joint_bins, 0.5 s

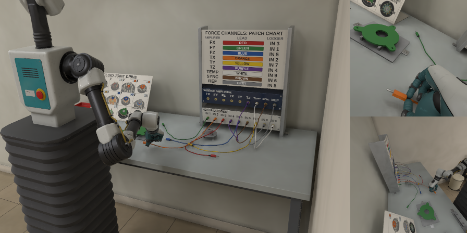R joints -29 31 128 32 -55 17, 305 -253 26, -3 27 -96, 100 10 -1, 0, tips 17 35 106, 19 53 107, 6 44 66, -10 41 59, -21 41 53. Torso joints 439. Base. Camera -930 -998 736, 84 40 -36, 42 -91 -5

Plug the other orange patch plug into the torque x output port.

125 116 147 68 112 211 0 128 129 128 129 127 128 128 128 127 128 128 127 128 129 127 128 128 128 128
